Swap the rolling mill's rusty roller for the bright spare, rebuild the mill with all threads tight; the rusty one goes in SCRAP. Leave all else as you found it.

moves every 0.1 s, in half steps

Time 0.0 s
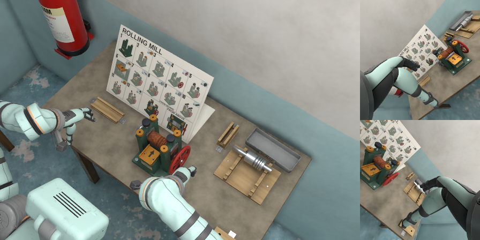C560 R501752345500600500556500583080t513490603i518589604m503590605e535733274 L428745385500600500444500417081t513510603i518411604m503410605e352733389

R499498498 L499496498
R498490497 L496490495e496492495
R495472494502500499500e492474489 L497474492502500499500e489470486
R496456491e488452481 L496456491e486450478
R496446491e487444483 L493446490502500499500e486442478
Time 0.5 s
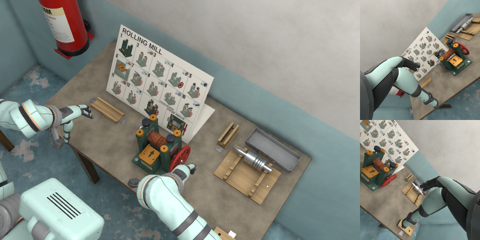C560 R500745344501600501556499583080t513490603i518589604m503590605e533727271 L427738384501600501444501417081t513510603i518411604m503410605e349726386

R496444495e486444488 L496444495e490442480
R500452500e487450490 L501452502e495448484
R504464505e491458492 L502462503e496456488
R504468505e492460493 L504466505e496460491
R502474503e495462494 L502474503498500501500e495462494
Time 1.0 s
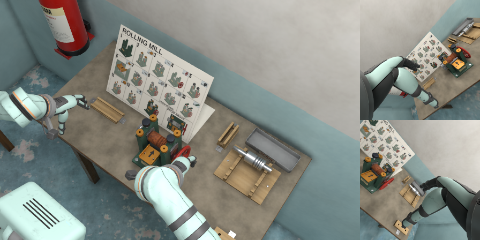C560 R500734345500600500556500583080t513490603i518589604m503590605e530713268 L428726384500600500444500417081t513510603i518411604m503410605e347712381

R501488502500500500500e499476496 L501488502e498474497
L500498500e500492500
hold
hold
hold
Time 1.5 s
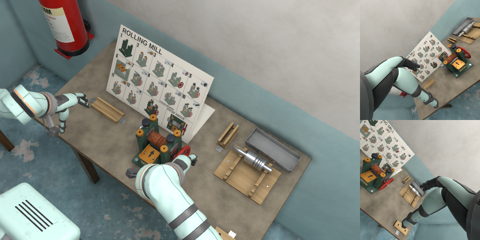C560 R501733346500600500556500583080t513490603i518589604m503590605e530710267 L428726385500600500444500417081t513510603i518411604m503410605e346709380

hold
B506503499
B517509498
B530517496
B541522494
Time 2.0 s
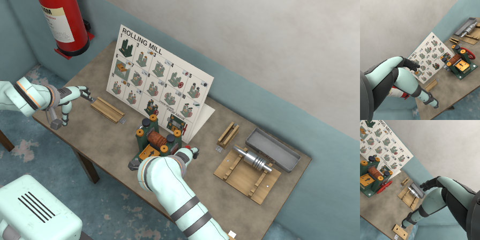C560 R502733353500600501557499582080t513490603i518589604m503590605e530710275 L430725393500600501443500418081t513510603i518411604m503410605e348709389

B547525494
R500500510498500501500 B548526494
B543523494
B535518495
B522512497
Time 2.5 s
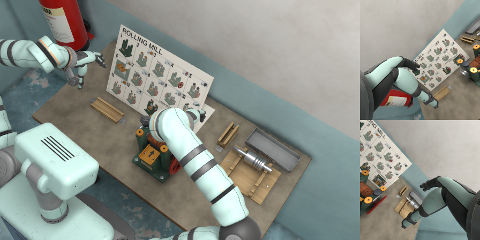C560 R507734380500600499558500581080t513490603i518589604m503590605e533710298 L436726422500600499442499419081t513510603i518411604m503410605e353708417

hold
R499494486
hold
hold
hold
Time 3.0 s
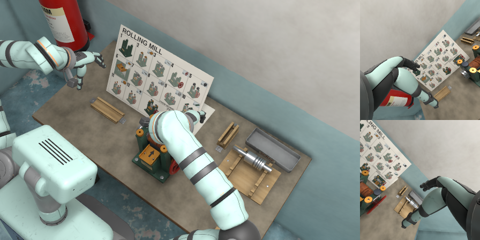C560 R507733378500600500559500581080t513490603i518589604m503590605e533710300 L435725420500600500441500419081t513510603i518411604m503410605e354708419

hold
hold
hold
hold
hold
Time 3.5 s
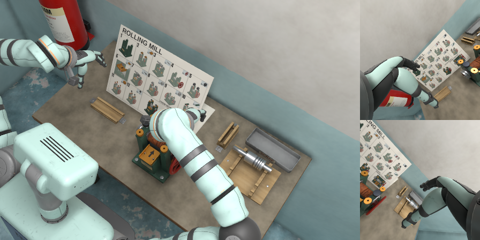C560 R507733379500600500559500581080t513490603i518589604m503590605e533710301 L435726421500600500441500419081t513510603i518411604m503410605e354708419

E501503
E504519
E509543
E513560
E512556
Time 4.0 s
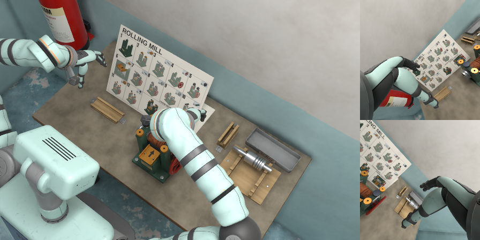C560 R507733380500600500559500581080t513490603i518589604m503590605e533710301 L436726422500600500441500419081t513510603i518411604m503410605e354708419

hold
hold
hold
hold
hold
hold
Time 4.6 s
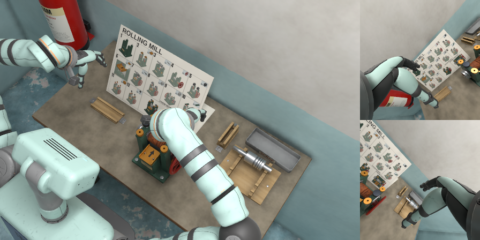C560 R507733380500600500559500581080t513490603i518589604m503590605e533710301 L436726421500600500441500419081t513510603i518411604m503410605e354708419

hold
hold
R496500498500500503500
R489504498499500508500
R482510499499500516500
R474514499498498524500e507510500
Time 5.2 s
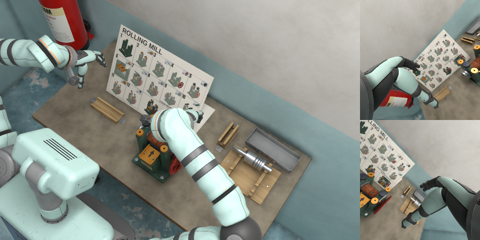C560 R504735380491600499558506581080t513490603i518589604m503590605e534711301 L436726421500600500441500419081t513510603i518411604m503410605e354708419

R469516498497500534500e507512500
R459514495496502542500e510516500
R449514495495502548500e511518502
R444510494494504556500e512522503
R438502493491508566500e514526502
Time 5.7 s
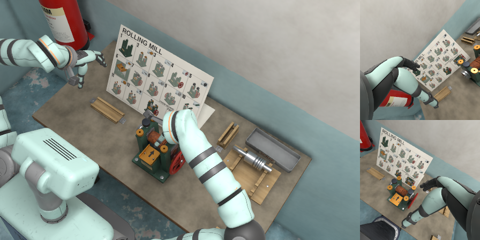C560 R489739379448585495551536579080t513490603i518589604m503590605e537716301 L436726421500600500441500419081t513510603i518411604m503410605e354708419

R433490492487512574500e514528502
R433476492483514582500e514530499
R438458493477518588500e516534498
R447440499472524594500e515532497
R459426505468528600500e513528493
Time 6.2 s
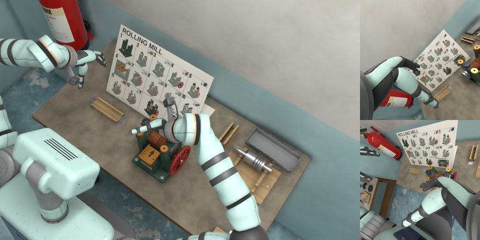C560 R471727378402519499515579560080t513490603i518589604m503590605e541723300 L436726421500600500441500419081t513510603i518411604m503410605e354709419

R477410512462530604500e513530493
R496402522456534606500e511528495
R516398535449536606500e509520491
R538404546444538607500e504510492
R557418555438538609500e503506490
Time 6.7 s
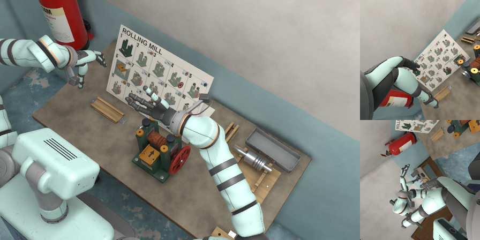C560 R476698389434438543443578526080t513490603i518589604m503590605e543728298 L436726421500600500441500419081t513510603i518411604m503410605e354708419

R571440560433538608500e501502492
R583470563427540607500e500500493
R590500559424538607500e499496491
R587532548423536605500
R580558536422536601500
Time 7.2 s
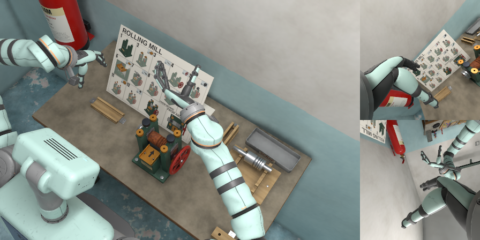C560 R502699407518466592403508522080t513490603i518589604m503590605e542727295 L436726421500600500441500419081t513510603i518411604m503410605e354708419

R569582519422536596500e498496494
R551596502421534592500e498496494
R535604487423534585500e498494494
R519604471426532576500e496492495
R504596458431530568500e496492495
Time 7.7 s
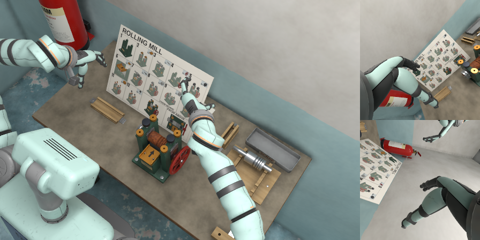C560 R514730404537558573430466563080t513490603i518589604m503590605e542726292 L436726421500600500441500419081t513510603i518411604m503410605e354708419

R491586447433528561500e499498498
R485574442437524553500e498498501
R480562442443520544500e500500500
R479548444450518536500
R478538446455516530500
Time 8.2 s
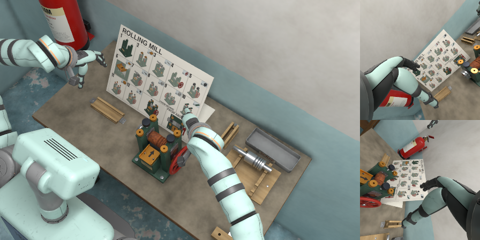C560 R509750387513596524459483590080t513490603i518589604m503590605e542725290 L436726421500600500441500419081t513510603i518411604m503410605e354709419

R479528454462512523500
R481518460469508518500
R485512469478506514500
R490506480486504508500
R495500489492502503500
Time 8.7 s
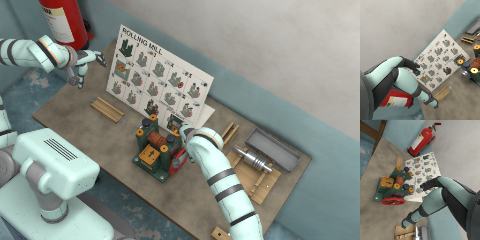C560 R505755378500600501466499594080t513490603i518589604m503590605e541724289 L436726421500600500441500419081t513510603i518411604m503410605e354709419

hold
R499498498
R499498498500500500500
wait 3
R498494497
hold
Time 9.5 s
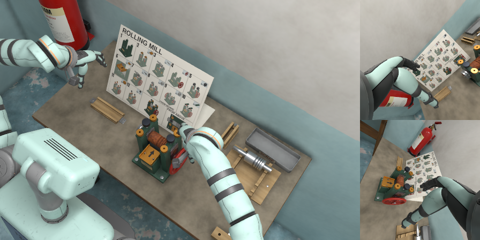C560 R505754378500600500466500594080t513490603i518589604m503590605e541724290 L436726421500600500441500419081t513510603i518411604m503410605e354709419

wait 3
Li499500500m500511500
Li497500500m500533492
Li496500500m501548473
Li496500500m502540461
Lm502521466
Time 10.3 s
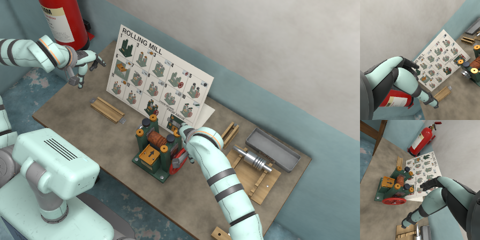C560 R505754378500600500466500594080t513490603i518589604m503590605e541724289 L436726421500600500441500419063t513510603i514411604m504458582e354709419

hold
Lm500501493
hold
hold
Ri499500500m500489500
Ri497500500m500467492
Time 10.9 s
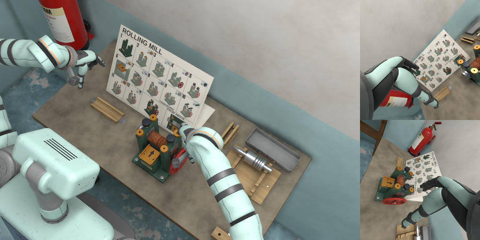C560 R505754378500600500466500594080t513490603i518589604m503587605e541724289 L436726421500600500441500419060t513511603i513412604m505463563e354709419

Ri496500500m501452473
Ri496500500m502460461
Rm502479466
hold
Rm500499493
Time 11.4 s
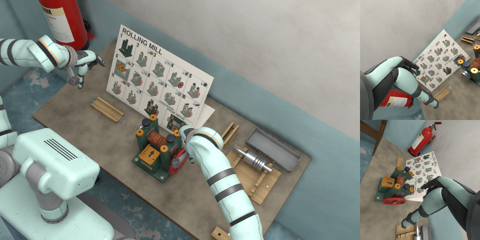C560 R505754378500600500466500594060t513489603i513588604m505537565e541724289 L436726421500600500441500419060t513511603i513412604m505463563e354709419

hold
R497498500t500504501i500495501 L500500497500504500500t500496501i500505501
R495500504t500510501i500490501 L506508495500514500500t500490501i500510501
R492504506500498500500t500511501i500488501 L514518495500526500500t500489501i500512501
R490506510500496500500t500513500i500491499 L521530495500540500500t500487500i500509499
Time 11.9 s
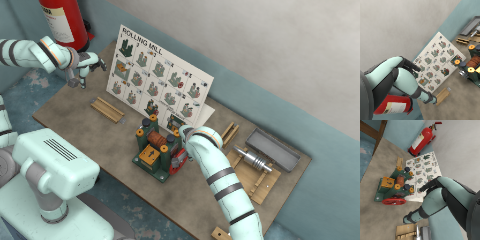C560 R504755379500600500466500594046t513498605i513577606m505537563e541724291 L438728421500600500433500426047t513502605i513423606m505463563e354711421

R487508512500496500500t500512500i500492499 L527538493500550500500t500488500i500508499
R485510516500494500500t500512500i500490500 L530542490500556500500t500488500i500510500
R483512517500494500500t500509500i500492500m500500499 L532544489499558498500t500491500i500508500m500500499
R482514520500494500500t500499500i500499500m501500500 L532544489499558498500t500501500i500501500m501500500
R479518522500492500500t500502500i500498500m501500500 L532544489500560500500t500498500i500502500m501500500
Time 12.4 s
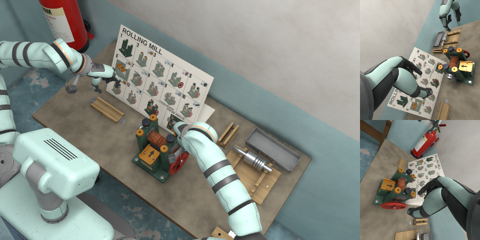C560 R500759384500600500461500592027t513512605i513566605m505537562e541725297 L446740419500600500405500469027t513488605i513434605m505463562e356721428

R479520525500490500500t501512498i501486497m500500499 L532544489500560500500t501488498i501514497m500500499
R477520526501490502500t499500500i500499500m499500500 L533544491499558498500t499500500i500501500m499500500
R476520528501492502500t499500500i500502500 L533544491500558497500t499500500i500498500
R476520525500492500500 L532544489502560499500t499503501
R479516522502492499500 L532544489500560500500
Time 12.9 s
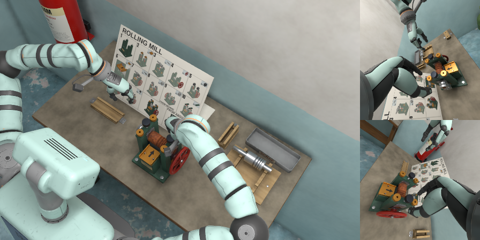C560 R494765392500600499453501588024t512514604i513564605m505537562e541728308 L456753416500600500403500526024t512486605i513436605m505463562e366734435

R481514521502492499500 L533544488500558500500
R483514517500494500500 L532544489502558499500
R485512513500494500500 L532544489502558499500
R488508511 L530540490500554500500
R490506510501496502500 L526534491500546500500
